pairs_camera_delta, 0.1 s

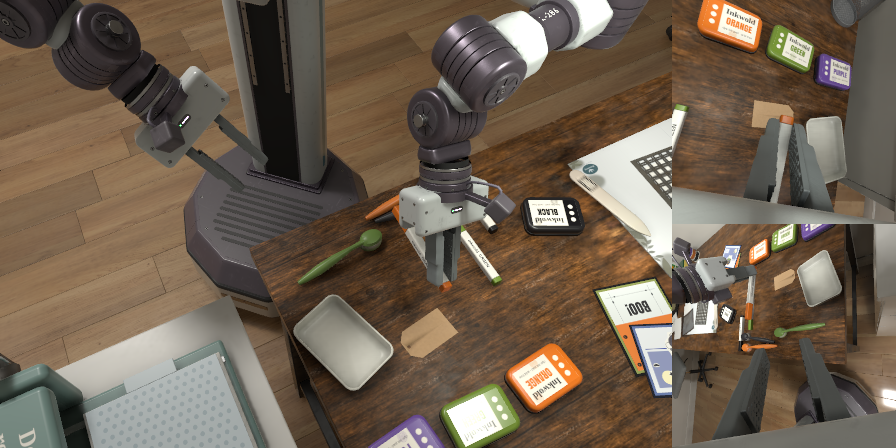R -106 -63 717, 66 55 50, -66 75 4, 34. L 142 79 757, 5 92 38, -87 23 -45, 13. Camera 1553, 0 -53 -85

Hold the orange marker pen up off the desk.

R: position x=+11 y=+20 z=-1 rotation rx=+3.6 ry=+3.3 rz=+1.5 | L: position x=-26 y=+8 z=-9 rotation rx=-1.9 ry=-9.6 rz=+0.7 grip=-13
